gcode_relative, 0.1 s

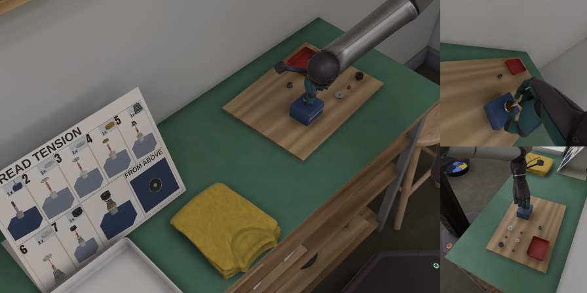R 547 17 81, 0 0 -100, 57 -82 0, 16, tips 17 25 107, 17 69 108, 6 43 74, -10 41 66, -21 39 60. Base. Camera -57 991 1186, 45 -46 -76, -72 -69 0

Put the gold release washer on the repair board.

G4 P0
